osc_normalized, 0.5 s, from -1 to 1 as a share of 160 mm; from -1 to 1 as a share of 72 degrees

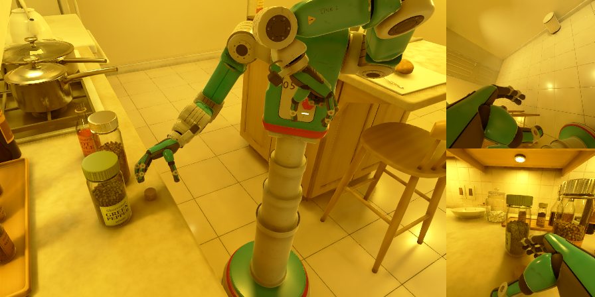R 377 -249 55, 75 28 -60, 47 -86 19, 61, tips 10 -8 81, 14 61 83, 3 65 82, -8 63 80, -18 62 71. L 310 24 209, 0 0 -100, 9 -100 0, 40, tips 10 -6 82, 15 -56 83, 4 -56 83, -7 -26 43, -14 -26 39. Camera 777 3 463, -78 -22 -59, -29 96 2

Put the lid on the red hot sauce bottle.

[0.019, -0.062, -0.058, -0.254, 0.441, 0.174, -0.37, 0.001, 0.069, 0.001, 0.000, -0.028, -0.001, -0.006, -0.022, -0.001, 0.000, -0.008, 0.000, 0.001, -0.010, 0.002, 0.000, 0.005, 0.000, 0.000, 0.000, 0.000, -0.25, 0.000, 0.000, 0.000, 0.000, 0.000, 0.000, 0.000, 0.000, 0.000, 0.000, 0.000, 0.000, 0.000, 0.000, 0.000]
